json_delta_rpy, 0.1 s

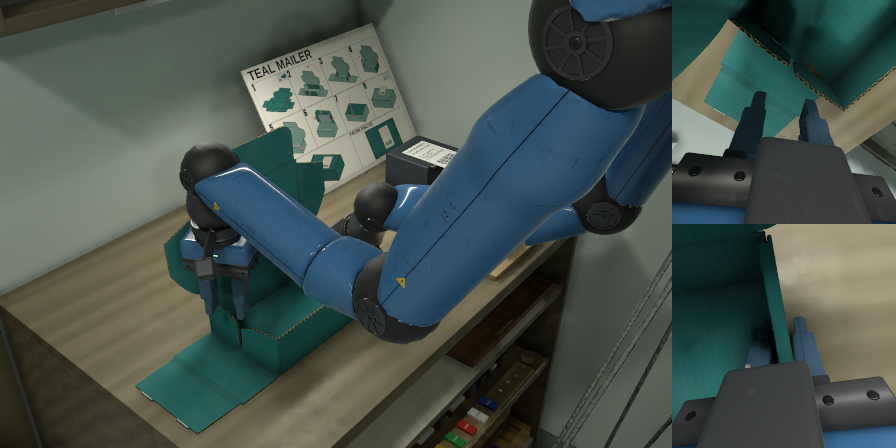R 585 -92 23, 51 -15 -85, -3 -99 15, 21. L 571 171 116, 2 -3 -100, -89 -45 0, 36. Base. Camera -90 706 774, 55 -65 -53, -77 -64 -1

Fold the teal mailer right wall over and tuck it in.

{"right": {"grip": 0.20}, "left": {"position": {"x": -0.5, "y": 10.6, "z": -1.1}, "rotation": {"roll": 0.2, "pitch": 0.1, "yaw": 4.0}, "grip": 0.04}}
